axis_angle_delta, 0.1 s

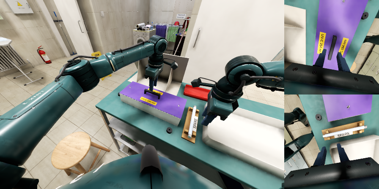R 346 -232 143, 0 -1 -100, 91 -42 0, 35. L 535 -28 151, 1 1 -100, -90 44 -1, 35. Base. Camera 113 5 466, 74 5 -67, 6 -100 0

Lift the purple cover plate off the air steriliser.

right position: 0.0 0.0 0.0
left position: -0.1 0.1 -3.1; rotation: -0.97 0.19 0.14 0.3
